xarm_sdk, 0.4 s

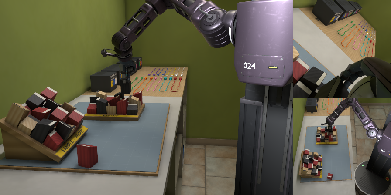R 47 -617 155, 0 0 -100, -82 -57 0, 34, tips 12 16 104, 20 62 105, 5 63 105, -8 35 48, -18 35 43. Base. Camera 877 276 393, -71 -66 -25, -67 74 -2
arm.set_servo_cartesian([47.1, -617.4, 155.3, -179.9, 0.0, -55.3])
arm.set_gripper_position(360)
arm.move_thumb(12.3, 15.8, 104.3)
arm.move_index(20.1, 62.4, 105.2)
arm.move_middle(5.1, 62.6, 105.0)
arm.move_ring(-8.3, 34.8, 47.7)
arm.move_little(-18.3, 34.8, 43.4)
base.move(0.0, 0.0, 0.0)

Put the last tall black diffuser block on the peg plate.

arm.set_servo_cartesian([48.4, -616.5, 141.2, -179.4, -0.5, -55.7])
arm.set_gripper_position(206)
arm.move_thumb(15.5, 46.8, 94.1)
arm.move_index(17.9, 45.9, 101.1)
arm.move_middle(5.0, 47.0, 99.9)
arm.move_ring(-8.4, 34.9, 47.5)
arm.move_little(-17.9, 34.0, 44.1)
